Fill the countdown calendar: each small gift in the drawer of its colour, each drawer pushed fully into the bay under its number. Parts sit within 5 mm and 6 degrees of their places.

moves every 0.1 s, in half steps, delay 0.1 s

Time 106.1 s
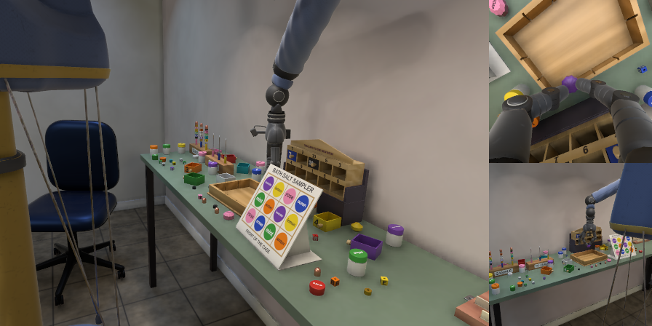C515 R531583518503600501505499600040t500486674i515517677m485579679e538441425

R557500383e464478393
R560500386e463478402
R563504386
R565504386500502500500
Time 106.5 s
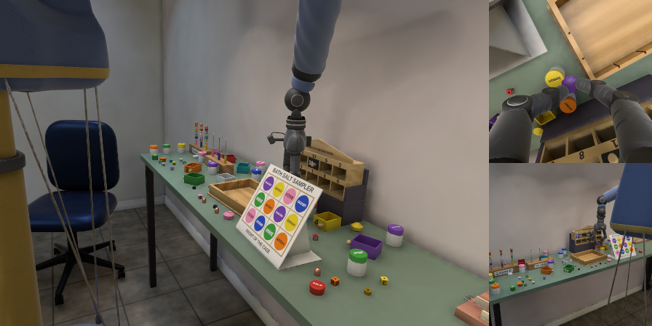C515 R544584493502600501504498600040t500486674i515517677m485579679e530437403

R568506387
R571506390500502500500
R573510393
R574512397497502500500
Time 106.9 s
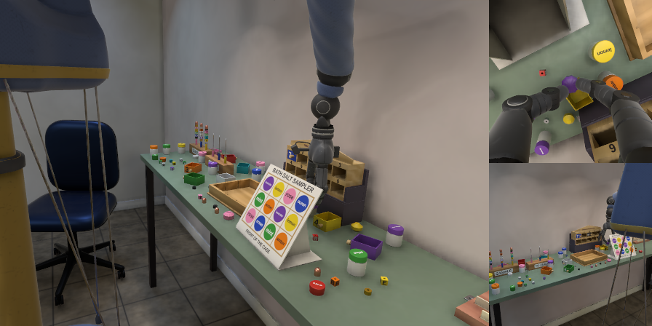C515 R560586470502600502505498600040t500486674i515517677m485579679e522433390

R574514410497502500500
R573514424
R562512440500502500500
R551510452
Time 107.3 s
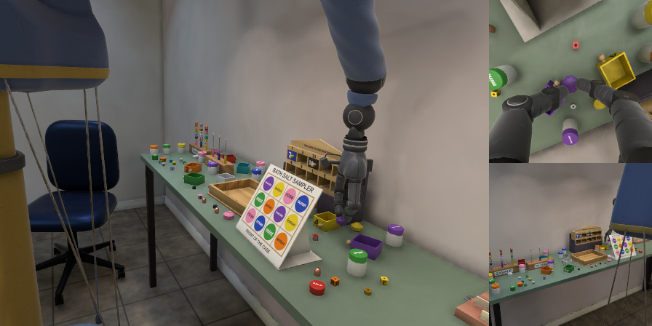C515 R577590451500600501506499600040t500486674i515517677m485579679e521433388

R545506454499502498500
R542504456
R529502469
R515504483
